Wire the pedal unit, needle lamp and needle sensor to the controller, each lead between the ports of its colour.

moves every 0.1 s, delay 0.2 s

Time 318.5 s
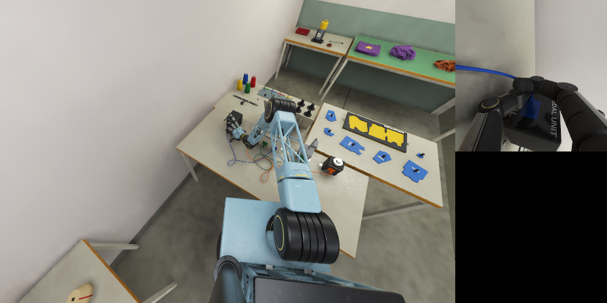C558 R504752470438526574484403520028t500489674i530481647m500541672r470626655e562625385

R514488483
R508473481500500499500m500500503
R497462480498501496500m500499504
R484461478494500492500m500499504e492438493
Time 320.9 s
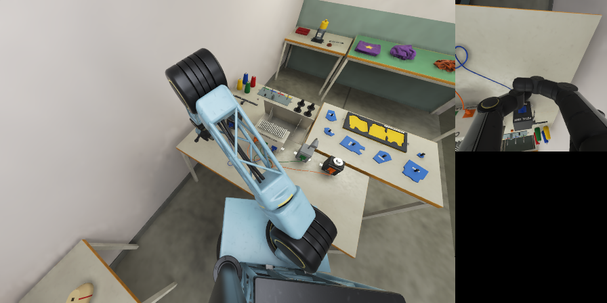C558 R464716419509594532417490555029t500489673i530481647m500541678r470626655e480557333

R487496489
R495499496499500498500
hold
hold
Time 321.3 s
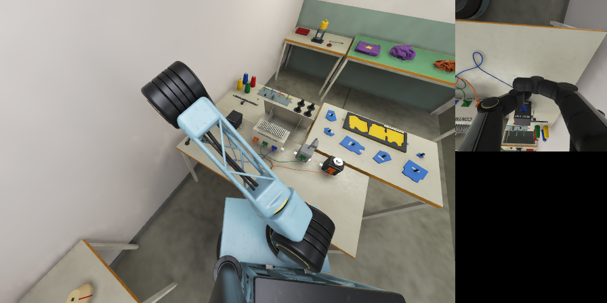C558 R458713414519594529416500554029t500489673i530481647m500541678r470626655e473559327

Rt500499501i500502503m500501501r500499501
Rt500485507i500514514m500510503r500493506
Rt500456511i500547534m500525504r500482515
Rt500437506i500579533m500540501r500471519
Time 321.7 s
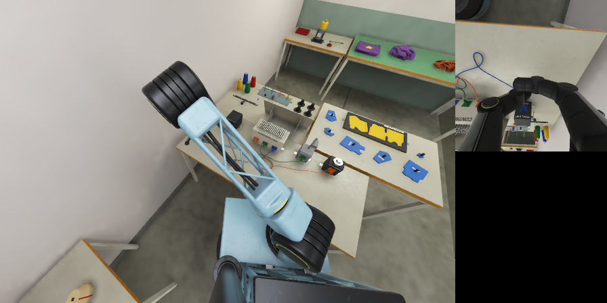C558 R457714414519594528416500554034t500486675i530484651m500543679r470625656e473559327

Rt500433497i500589517m500539497r500471517
Ri500567499m500526496
Rt500472492i500538493
hold
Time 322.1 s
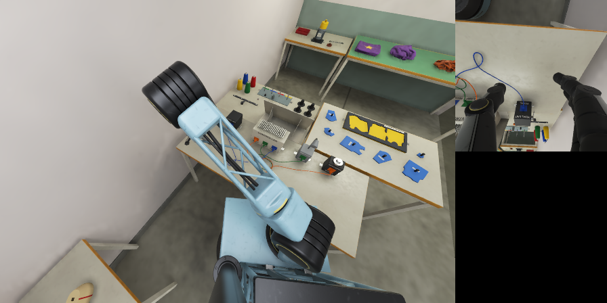C558 R457714414519594528416500554134t500426682i530566684m500583680r470596675e473559327

hold
hold
hold
Rt500499500
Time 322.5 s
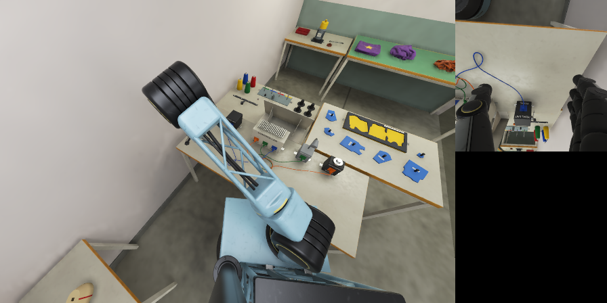C558 R457714414519594528416500554152t500408676i530590678m500590678r470591678e472559327

hold
hold
hold
hold
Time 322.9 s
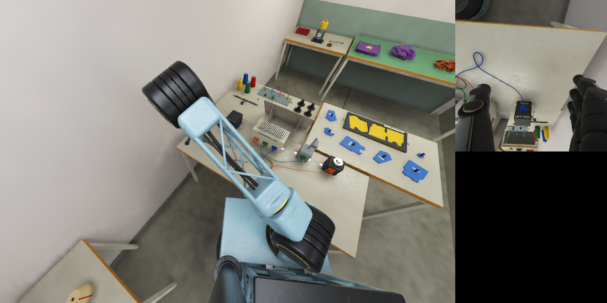C558 R457714414519594528416500554152t500407676i530590678m500590678r470591678e472559327

hold
hold
hold
hold
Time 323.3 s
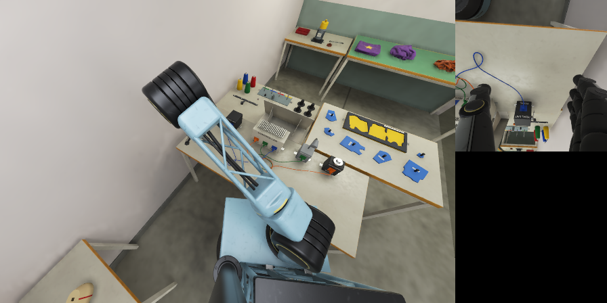C558 R457714414519594528416500554152t500407676i530590678m500590678r470591678e472559327

done
